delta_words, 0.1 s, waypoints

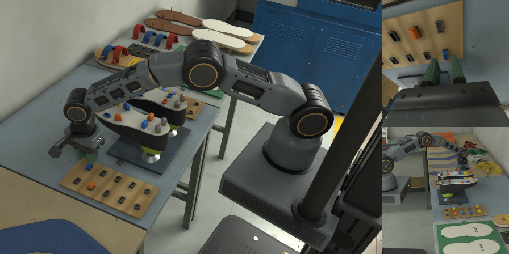R -228 765 724, 1 100 0, -92 1 39, 26. Base. Camera 830, 7 65 76, 99 -10 0

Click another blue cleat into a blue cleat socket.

R down 6 tipaway 0 B500500500
